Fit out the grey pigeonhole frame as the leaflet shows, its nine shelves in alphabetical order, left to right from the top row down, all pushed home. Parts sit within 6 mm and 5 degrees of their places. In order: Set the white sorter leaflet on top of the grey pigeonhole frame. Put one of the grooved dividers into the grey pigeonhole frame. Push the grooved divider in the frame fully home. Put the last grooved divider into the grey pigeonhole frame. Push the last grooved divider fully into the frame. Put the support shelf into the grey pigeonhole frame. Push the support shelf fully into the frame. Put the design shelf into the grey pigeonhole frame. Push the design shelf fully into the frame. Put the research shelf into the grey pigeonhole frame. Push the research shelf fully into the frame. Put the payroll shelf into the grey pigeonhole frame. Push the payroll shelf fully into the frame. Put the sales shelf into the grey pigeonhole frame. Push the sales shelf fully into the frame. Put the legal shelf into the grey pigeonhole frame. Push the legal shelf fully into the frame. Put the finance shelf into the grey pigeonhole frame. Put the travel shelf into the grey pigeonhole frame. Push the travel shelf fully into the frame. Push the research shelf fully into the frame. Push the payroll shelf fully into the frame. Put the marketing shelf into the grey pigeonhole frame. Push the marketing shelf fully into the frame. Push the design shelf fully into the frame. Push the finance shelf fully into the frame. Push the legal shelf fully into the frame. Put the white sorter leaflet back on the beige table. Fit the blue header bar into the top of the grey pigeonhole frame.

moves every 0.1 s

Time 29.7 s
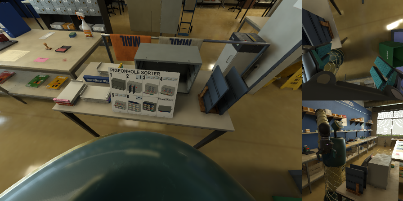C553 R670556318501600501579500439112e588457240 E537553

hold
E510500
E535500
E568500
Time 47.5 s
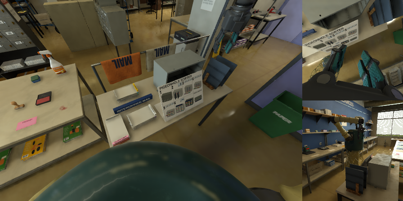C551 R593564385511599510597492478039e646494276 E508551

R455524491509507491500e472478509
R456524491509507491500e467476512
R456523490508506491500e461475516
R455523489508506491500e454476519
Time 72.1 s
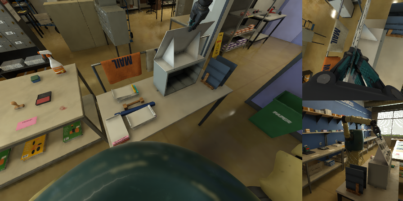C551 R573559453503582558541552425003e617495310 E508551

R499500500501500500524
hold
hold
hold
hold
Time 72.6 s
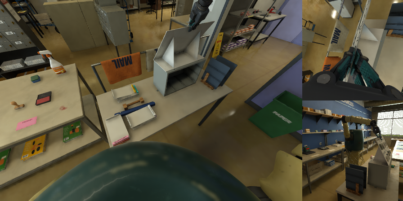C551 R572559453503581558541552425003e617494310 E508551

hold
hold
hold
hold
hold
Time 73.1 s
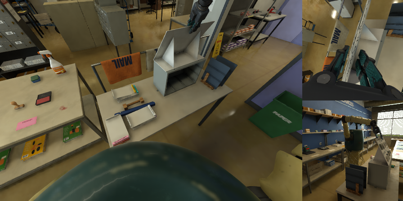C551 R572559453503581558541552425030e616494310 E508551

R499490492
R499480484500500501506
R501474479500499500500
R505477479499497499500e513493482
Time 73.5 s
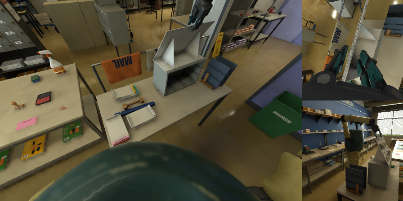C551 R573553448503581559542552426036e618490304 E508551

R514490484498493499500e523505486
R525505490496488498500e531516491
R535515493495485497500e535524494
R539521493495483497500e536529495
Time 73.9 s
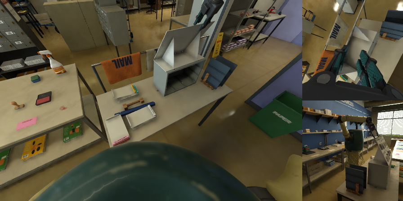C551 R580552442498583556553548430036e631496299 E508551

R539523493496482496500e534531496
R540524494496482495500e530530497
R540525495496482495500e526529498
R541526496496482495500e523528498
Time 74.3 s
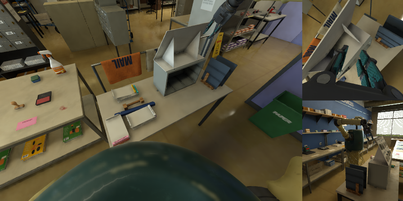C551 R598562439489587548573540444036e644509298 E508551

R541527496496483495500e520527499
R541527496497483494500e518526499
R540526496498482494500e517525499
R540525496498482494500e514523499
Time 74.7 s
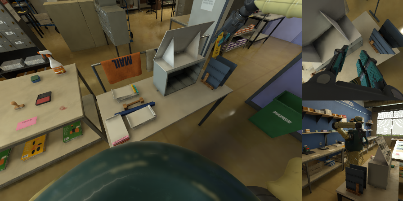C551 R619575437484591539590530467036e652521297 E508551

R540526496498482494500e512522499
R539526496499483494500e511521499
R538526496500483493500e510520499
R538525496500483493500e509519500
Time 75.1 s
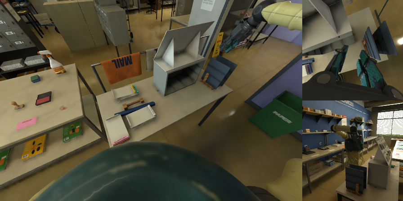C551 R637587435483593533598520493036e657530296 E508551

R537525496500482493500e507518501
R536525497501482493500e507518500
R536526497501483494500e506518502
R535525497501483494500e505517502
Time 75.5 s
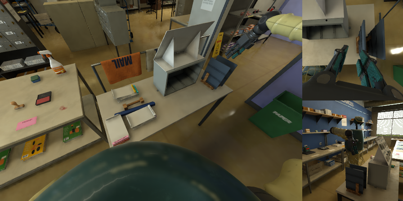C551 R652597434484594529598512517036e661538297 E508551

R532527498502483493500e505518502
R529527499502484494500e504518501
R522525500502487495500e503516503
R515523501502490496500
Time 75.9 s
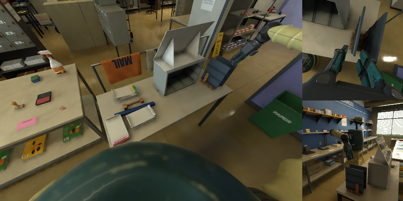C551 R667611433485595527590502543036e662546298 E508551

R507517502501494498500
R501511502
R498506501
R498503500
